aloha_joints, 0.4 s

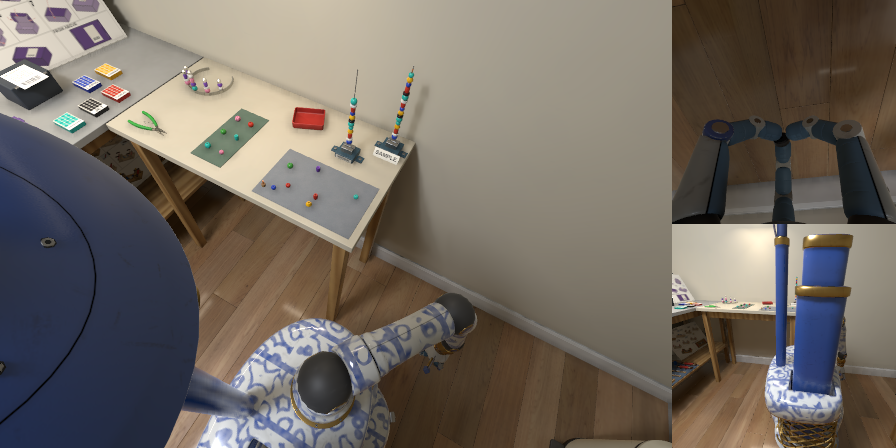R joints 35 88 -7 80 29 15 -114, 397 -291 185, -1 0 -100, 64 77 -1, 7, tips 0 -11 132, 9 6 132, -11 5 132. Torso joints 204. Base. Camera -22 -23 1479, 50 21 -84, 47 -88 6
[0.607, 1.531, -0.130, 1.391, 0.513, 0.254, -1.987, 0.05, 0.000, -0.011, 0.132, 0.009, 0.006, 0.132, -0.011, 0.005, 0.132, 0.204, 0.000, 0.000, 0.000]

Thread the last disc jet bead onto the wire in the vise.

[0.608, 1.525, -0.129, 1.396, 0.511, 0.254, -1.986, 0.00, 0.000, -0.010, 0.131, 0.007, 0.006, 0.131, -0.006, 0.002, 0.128, 0.246, 0.000, 0.000, 0.000]
